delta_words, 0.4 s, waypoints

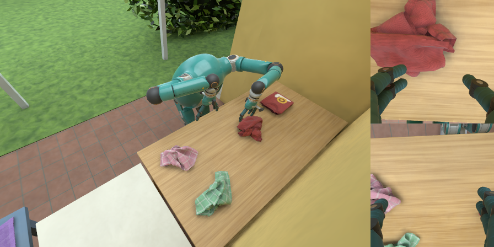R 147 760 727, 0 100 0, 80 0 60, 126, tips 0 -75 146, 12 74 147, -12 74 147. L 419 834 777, 0 100 0, -81 0 -59, 82, tips 0 54 146, 12 -45 147, -12 -45 147. Base. Camera 1763, 2 76 65, 100 -2 0

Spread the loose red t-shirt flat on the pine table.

R right 0 L left 19 down 22 away 4 tipaway 0 close 23t500486500i500510500m500510500
